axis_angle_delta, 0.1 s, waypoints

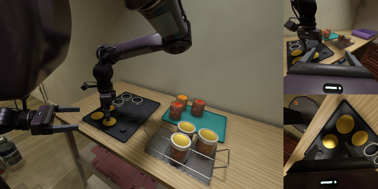R 373 -170 73, -1 0 -100, 100 -1 -1, 88. L 249 -60 155, 12 -98 -17, -99 -12 0, 100. Base. Camera -192 -203 476, 85 -21 -48, -22 -98 3

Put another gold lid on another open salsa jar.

right position: 0.0 -0.1 -0.2; rotation: 0.29 -0.41 0.86 0.9
left position: 0.0 -0.1 0.0; rotation: 0.21 -0.63 -0.75 0.5
base: 0.0 0.0 0.0
